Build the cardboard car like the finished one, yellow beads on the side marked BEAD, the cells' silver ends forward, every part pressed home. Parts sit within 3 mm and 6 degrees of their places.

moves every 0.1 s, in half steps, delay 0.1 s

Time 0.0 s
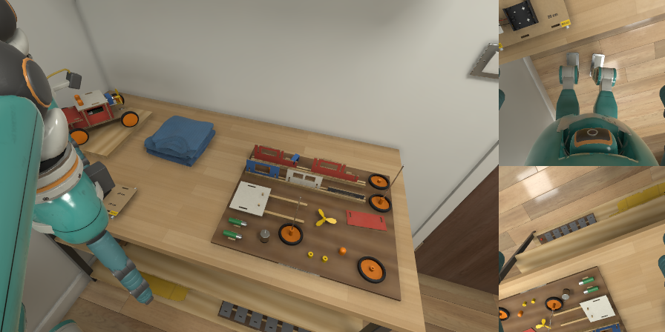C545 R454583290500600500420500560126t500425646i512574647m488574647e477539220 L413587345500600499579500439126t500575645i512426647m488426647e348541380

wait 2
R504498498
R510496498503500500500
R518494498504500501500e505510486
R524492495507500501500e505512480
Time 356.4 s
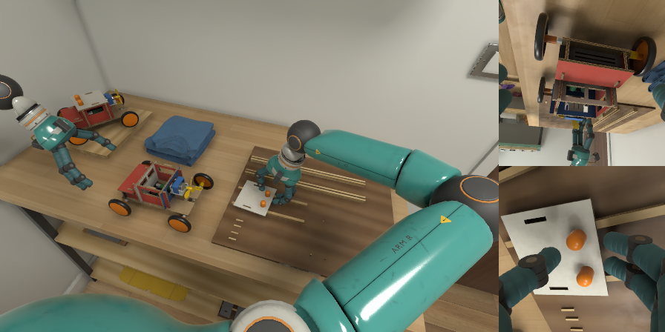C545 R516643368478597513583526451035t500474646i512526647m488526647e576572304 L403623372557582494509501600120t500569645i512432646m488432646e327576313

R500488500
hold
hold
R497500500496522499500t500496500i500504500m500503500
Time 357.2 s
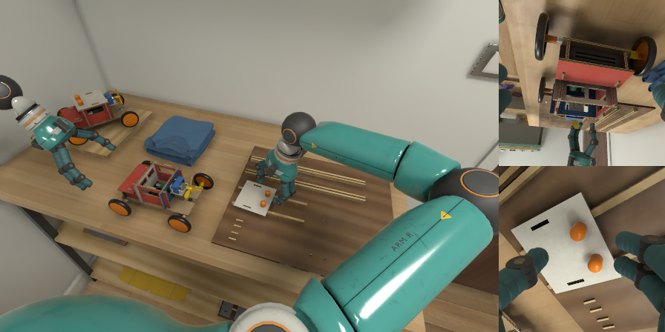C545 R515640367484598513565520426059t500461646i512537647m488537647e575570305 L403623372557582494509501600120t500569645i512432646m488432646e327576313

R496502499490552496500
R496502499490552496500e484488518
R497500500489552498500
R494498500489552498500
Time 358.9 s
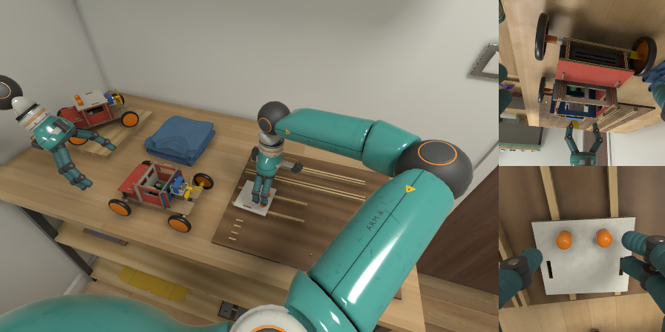C545 R513641367500600499464499407065t500458646i512540647m488541647e565567316 L403623372557582494509501600120t500569645i512432646m488432646e327577313

R499534499t500504500i500497500m500497500
R500524500t500500499i500499500m500499500
R500510500t500499500
R500504500t500499500i500501500
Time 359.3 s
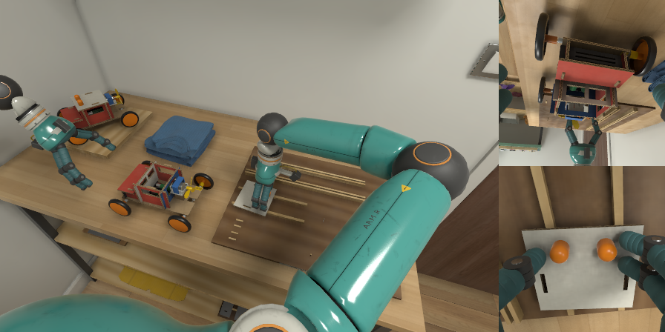C545 R512647366500600500465500407060t500461645i512538647m488538647e565569317 L403623372557582494509501600120t500569645i512432646m488432646e327576313

Rt500504500i500496500m500496500
Rt500511500i500495500m500490500
Rt500506500i500495500m500495500
Rt500501500i500495500m500495500
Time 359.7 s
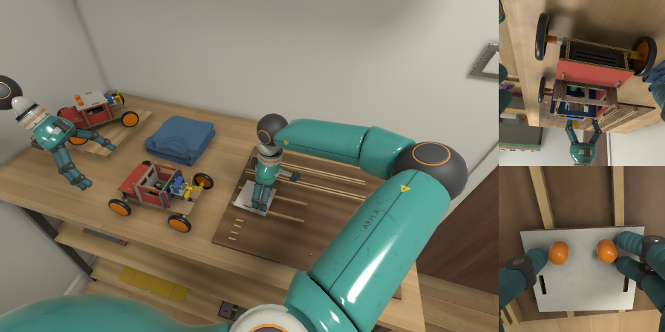C545 R512648366500600500465500407054t500465645i512536647m488535647e565569317 L403623372557582494509501600120t500569645i512432646m488432646e327576313

Rt500498500i500495500m500495500
Ri500495500
Rt500504500i500499500m500499500
Rt500509498i500497499m500499499
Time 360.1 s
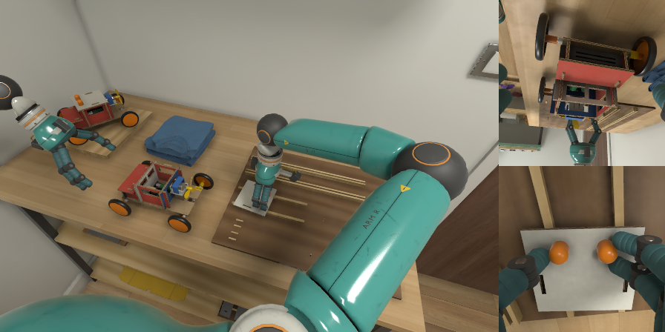C545 R512647366500600500464500407049t500465646i512532647m488529647e565569317 L403623372557582494509501600120t500569645i512432646m488432646e327576313

Rt500512498i500494499m500496499
Rt500512497i500491498m500494498
Rt500511498i500490498m500492499
Rt500511498i500489498
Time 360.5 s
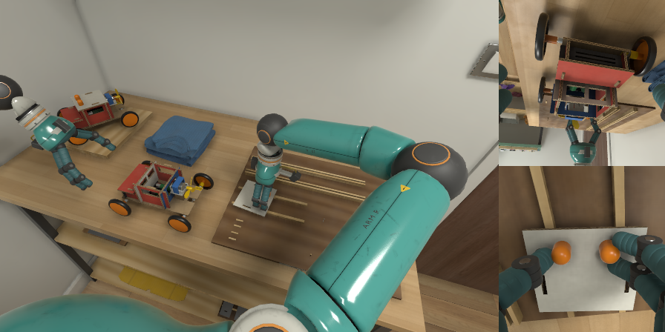C545 R512648366500600500464500407045t500469645i512532647m488529646e565569317 L403623372557582494509501600120t500569645i512432646m488432646e327576313

Rm500493499
hold
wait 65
R497474500500494500500 L499500480500482500500
R489448500500486500500 L496500461500464500500
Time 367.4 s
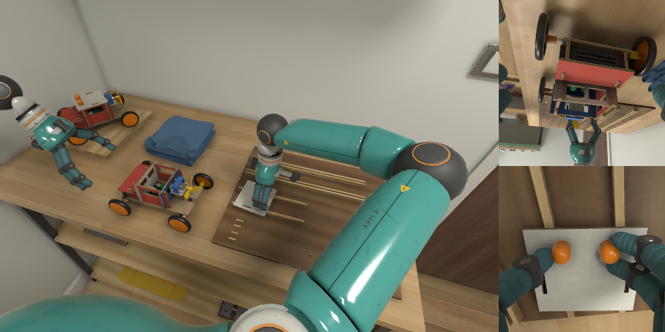C545 R512648366500600500464500407044t500469645i512532646m488528646e565569317 L403623372557582494509501600120t500569645i512432646m488432646e327576313

R470432500500468500500 L494498451500456500500
R455430502500450500500 L494500454500458500500
R448430503500442500500e471474517 L498500473500474500500
R446432502500440500500e468472517 L500500492
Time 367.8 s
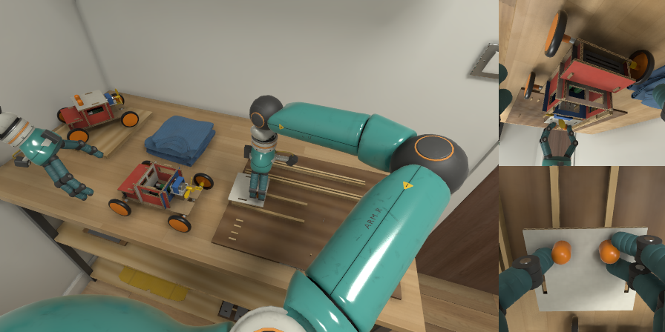C545 R507635367500600500487500401044t500469645i512532646m488528646e563565318 L402623363555583511479500598120t500569645i512432647m488432646e320573300

R448436503500440500500e464472518
R449444502500440500500 L500500500
R448454501500438500500
R448464501500438500500
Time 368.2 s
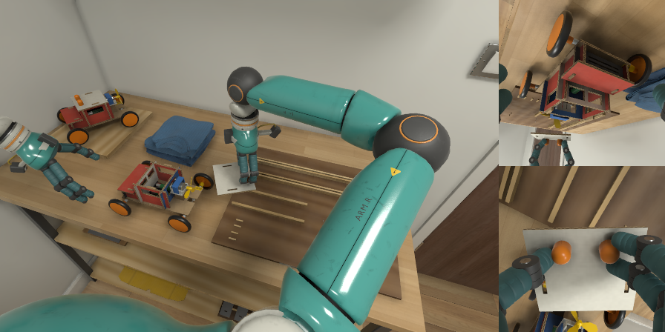C545 R496621367500600500532500405044t500469645i512532646m488528646e555559322 L402622362555582513476500597120t500569645i512432647m488432646e320573298

R448476503500440500500
R448484503500440500500
R446492502500440500500
R448498501500440500500
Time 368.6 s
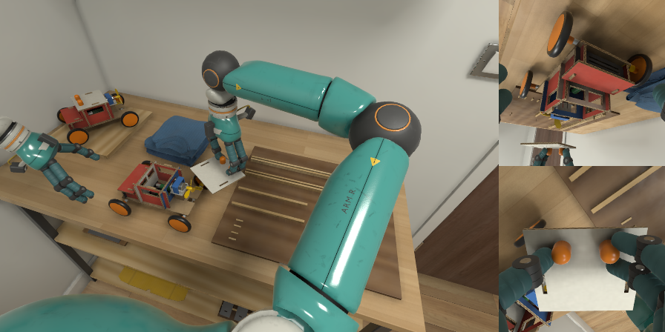C545 R484615368500600500571500429044t500469645i512532646m488528646e547558327 L402623362555583513476501597120t500569645i512432647m488432646e320573298

R448502501500440500500e461502521
R449502502500440500500e460500520
R448500503500440500500
R448500503500440500500
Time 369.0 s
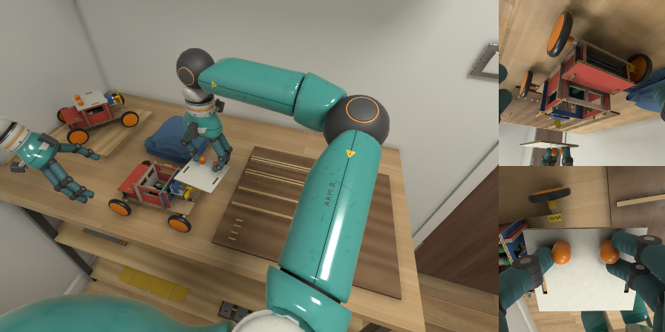C545 R473615368500600500595500467044t500469645i512532646m488528646e538559332 L402622362555583513476501597120t500569645i512432647m488432646e320573298

R448500501500440500500
R448500501500440500500
R448502501501440501500t500511497
R449504502501440501500
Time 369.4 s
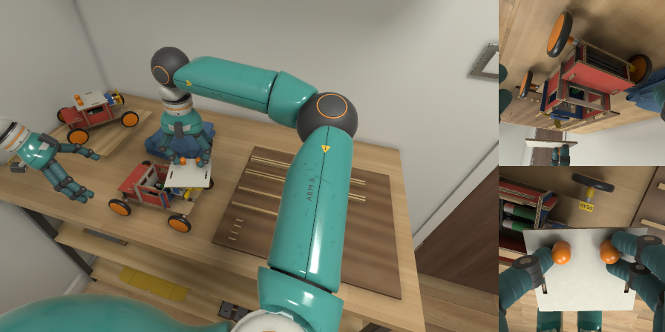C545 R461615368501600499599499512044t500469645i512532646m488528646e529561336 L402623362555583513476501597120t500569645i512432647m488432646e320573298

R449506502500440500500
R448508501500440500500e452506510
R446510502500438500500
R448512503500438500500
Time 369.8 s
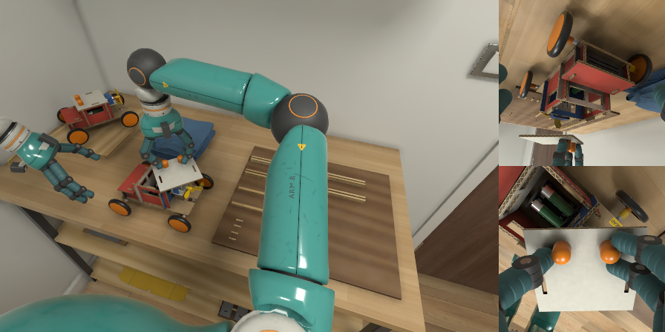C545 R450616368500600500584500554044t500469645i512532646m488528646e519563339 L402623362555583513476501597120t500569645i512432647m488432646e320573298

R449514502500440500500
R449516502500440500500
R448516501500440500500
R450516500500444500500
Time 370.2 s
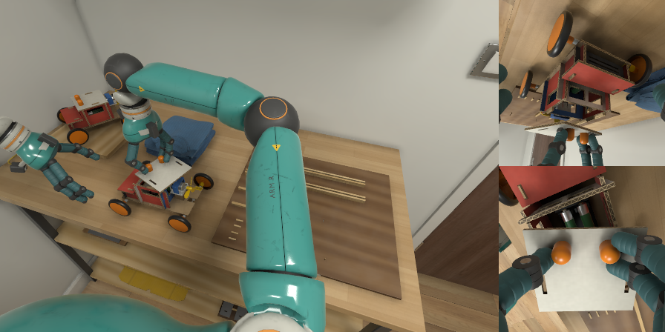C545 R439619369501600499551500586044t500469645i512532646m488528646e508567341 L402622362555583513476501597120t500569645i512432647m488432646e320573298

R470510500501464501500
hold
R501500501
hold
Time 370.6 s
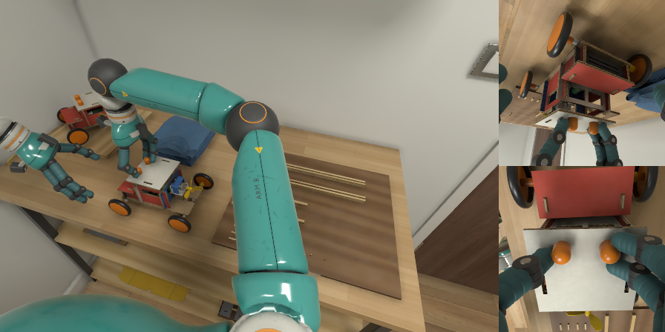C545 R432621369500600500526500597044t500469645i512532646m488528646e501569342 L402622362555582513476501597120t500569645i512432647m488432646e320573298

hold
R501510499500498500500
R503520500500494500500
R504520501
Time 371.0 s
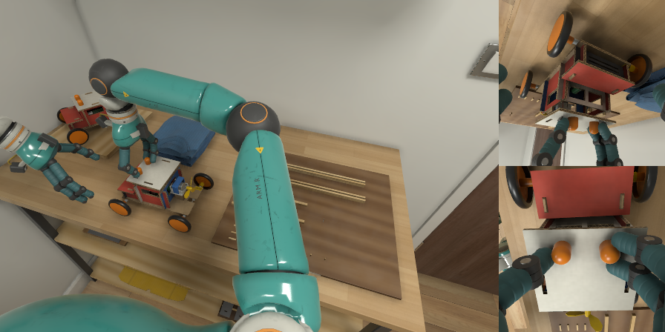C545 R432622369500600500525500597044t500469645i512532646m488528646e502569342 L402622362555582513476501597120t500569645i512432647m488432646e320573298

R501512501
R500506500
hold
hold
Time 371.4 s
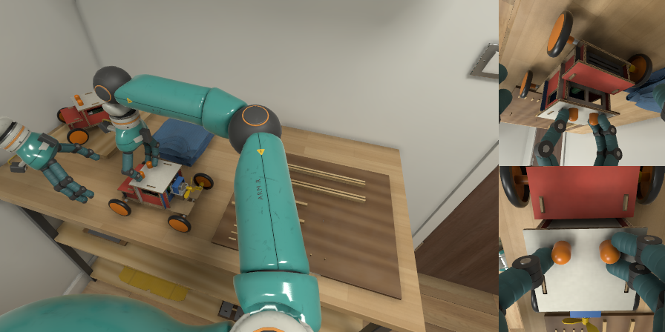C545 R432625369500600500523500597044t500469645i512532646m488528646e502571342 L402622362555582513476501597120t500569645i512432647m488432646e320573298

hold
hold
hold
hold
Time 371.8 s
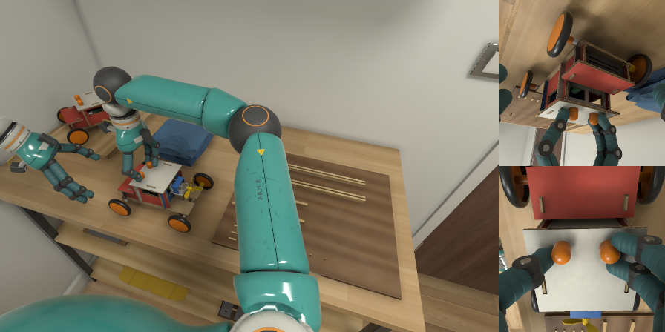C545 R432625369500600500523500597044t500469645i512532646m488528646e502571342 L402622362555582513476501597120t500569645i512432647m488432646e320573298

R501498499
hold
hold
hold
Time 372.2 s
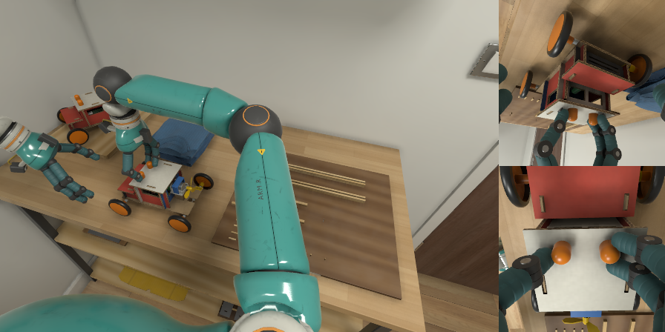C545 R433625369500600500523500597044t500469645i512532646m488528646e503571342 L402622362555582513476501597120t500569645i512432647m488432646e320573298

hold
hold
hold
hold
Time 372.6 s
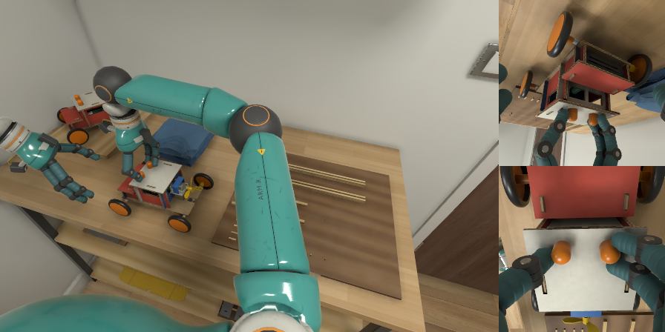C545 R433625369500600500523500597044t500469645i512532646m488528646e503571342 L402622362555582513476501597120t500569645i512432647m488432646e320573298

hold
hold
Rt500510498i500491499m500494499
Rt500504499i500496499m500497499
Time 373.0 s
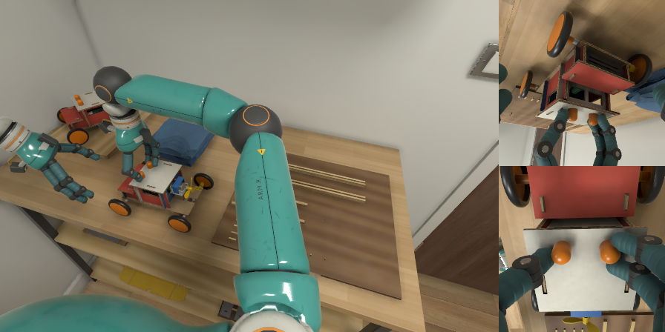C545 R433625369500600500523500597044t500469645i512532646m488528646e503571342 L402622362555582513476501597120t500569645i512432647m488432646e320573298

Rt500499500i500501500m500501500
Rt500498500i500501500m500502500
Rt500498500i500502500m500503500
Rt500497500i500503500m500504500
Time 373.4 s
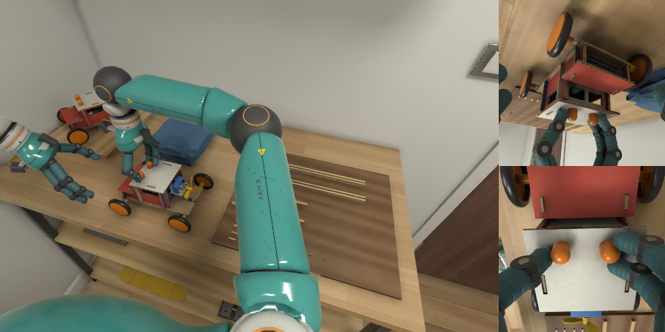C545 R433625369500600500523500597047t500467645i512534647m488530646e503571342 L402622362555582513476501597120t500569645i512432647m488432646e320573298

Rt500493500i500507500m500510500
Rt500494500
Ri500502500m500505500
hold
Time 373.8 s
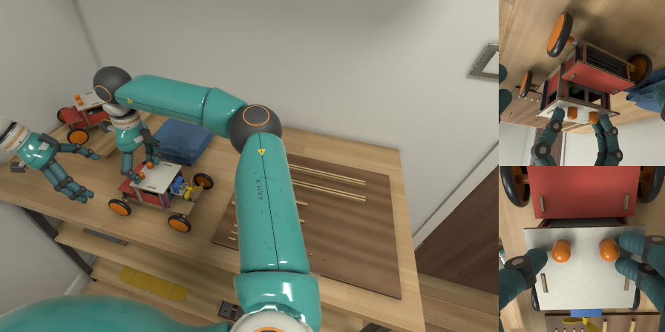C545 R433625369500600500523500597060t500461645i512539647m488537647e503571342 L402622362555582513476501597120t500569645i512432647m488432646e320573298

hold
R501488499
R503472494
R511474483503500500500
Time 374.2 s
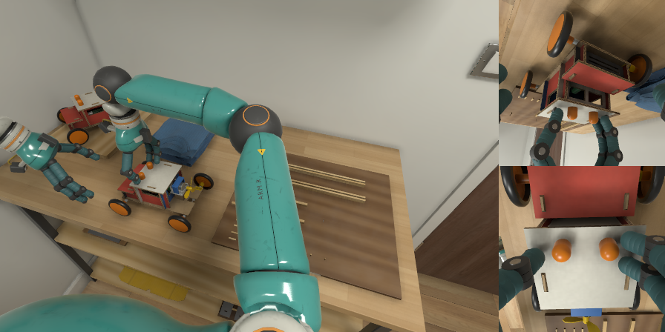C545 R433624369500600500523500597062t500460645i512539647m488539647e503570342 L402623362555582513476501597120t500569645i512432647m488432646e320573298

R520490467504500498500
R522500458507500498500e534482496
R524502457507500498500
R520512464504500498500
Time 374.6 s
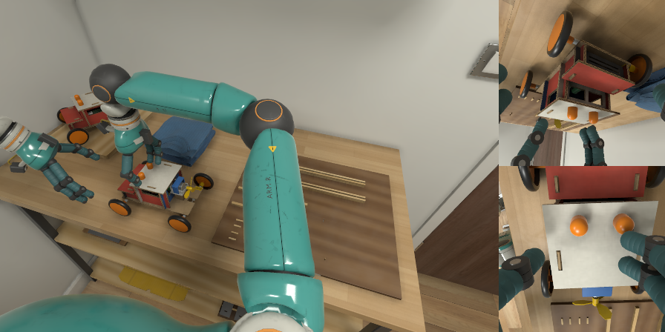C545 R436621363501600504523496597062t500460645i512539647m488539647e508567341 L402623362555582513476501597120t500569645i512432647m488432646e320573298

R513526477501500499500
R505526488501500499500
R503512497
hold
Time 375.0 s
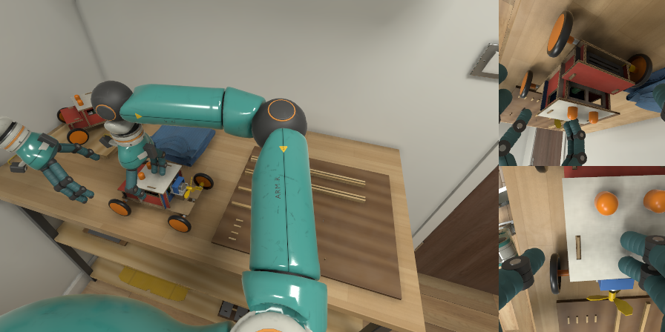C545 R439625357502600506523493597062t500460645i512539647m488539647e512567341 L402623362555582513476501597120t500569645i512432647m488432646e320573298

hold
R499512499
R499522499
R499526499
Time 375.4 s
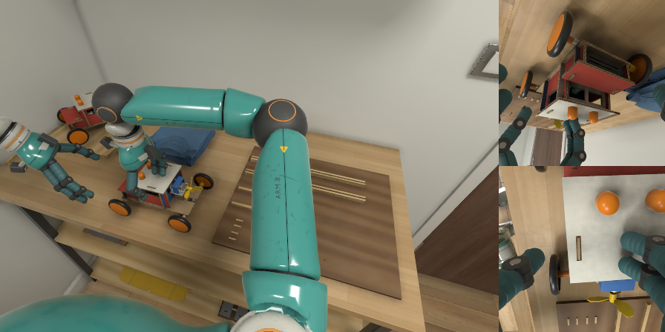C545 R439626357502600507523493597062t500460645i512539647m488539647e513568341 L402622362555582513476501597120t500569645i512432647m488432646e320573298

R500532500
R501538501
R503544500
R503544500m500500502
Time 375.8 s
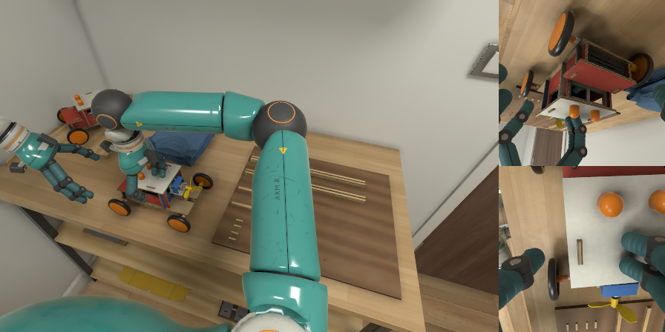C545 R439627357501599510523490597062t500460645i512539645m488539645e513568342 L402622362555582513476500597120t500569645i512432647m488432646e320573298

R503540500i500499502
R503522500m500500503
R503502500i500499503
R501478501i500498503m500499503
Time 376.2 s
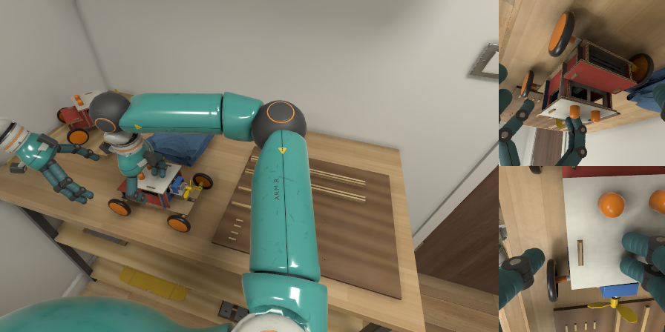C545 R439627357502599512523488597063t500460645i512540645m488540645e512568341 L402623362555582513476500597120t500569645i512432647m488432646e320573298

R501460501
R500466500i500499500m500499500
R501488499i500500499m500500499
hold
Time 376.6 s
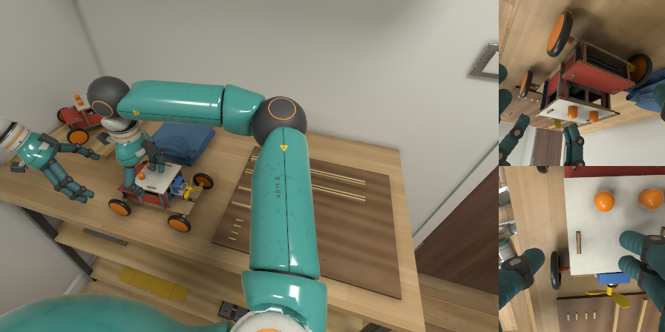C545 R439621357502600507523493597062t500460645i512539648m488539648e512566341 L402622362555582513476501597120t500569645i512432647m488432646e320573298

Ri500501499
R500494500
R507472495
R515448490t500496501i500504500m500504500
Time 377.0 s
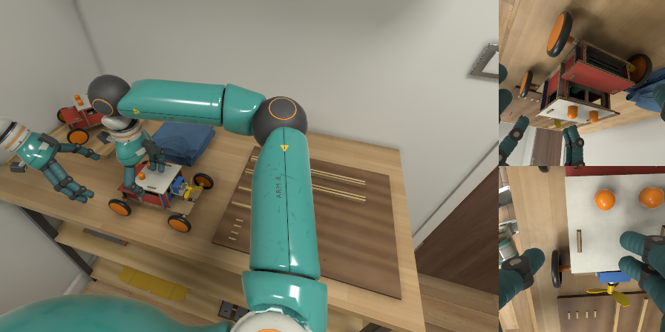C545 R439621357502600506523493597062t500460645i512539647m488539647e512566341 L402622362555582513476501597120t500569645i512432647m488432646e320573298

R530442479e528464485
R547448470t500497500e547466481
R554452465
R553458467
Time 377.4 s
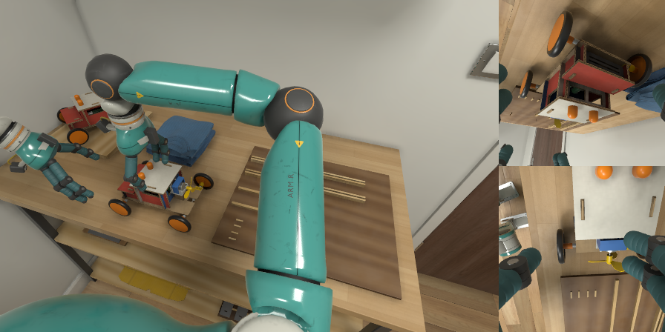C545 R446609353502600507523493597069t500457646i512542647m488542647e519559338 L402622362555582513476501597120t500569645i512432647m488432646e320573298

R533474479
hold
hold
hold
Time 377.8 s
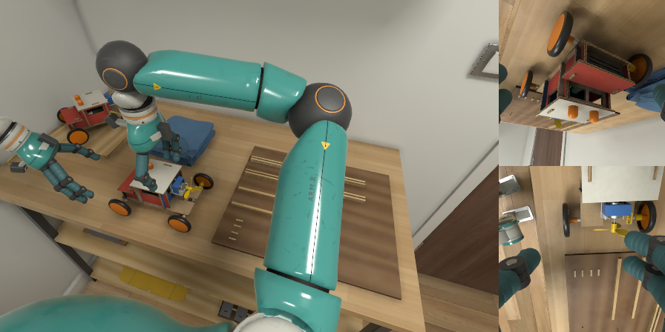C545 R453604348502600507523493597069t500456646i512543647m488543647e526556335 L402622362555582513476501597120t500569645i512432647m488432646e320573298

hold
hold
hold
hold
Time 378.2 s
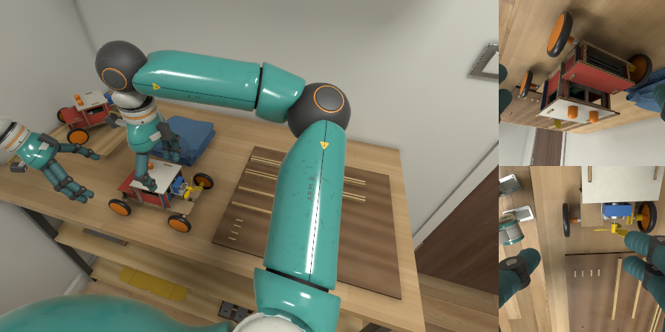C545 R453604348502600507523493597069t500456646i512543647m488543647e526556335 L402622362555582513476501597120t500569645i512432647m488432646e320573298

hold
hold
hold
hold
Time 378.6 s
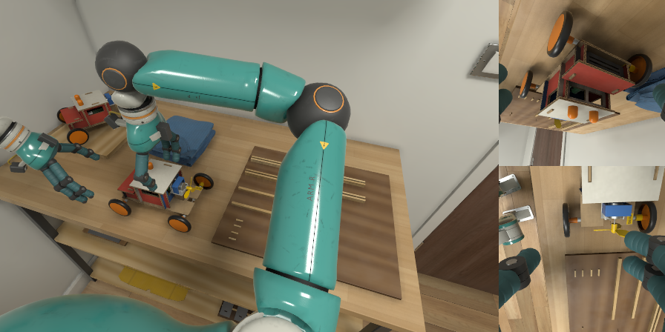C545 R453604348502600507523493597069t500456646i512543647m488543647e526556335 L402622362555582513476501597120t500569645i512432647m488432646e320573298

done
